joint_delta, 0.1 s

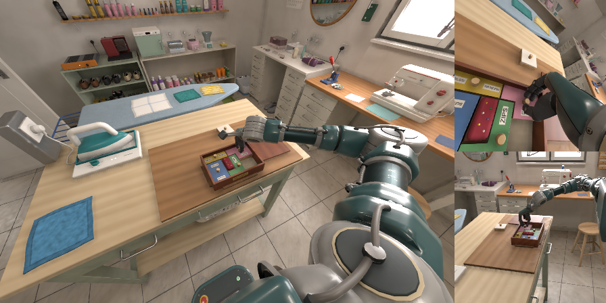R joints 67 72 -79 116 43 -68 71, 523 -295 66, 0 -1 -100, 96 -29 1, 13, tips 15 30 124, 24 59 125, 5 59 125, -10 43 56, -22 42 51. Torso joints 732. Base. Head -26 48. Camera 124 -39 571, 60 -29 -75, -43 -90 0

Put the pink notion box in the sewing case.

R539492514491541468474522t500490500i500513500m500512500r500498504l500498504 B500500500
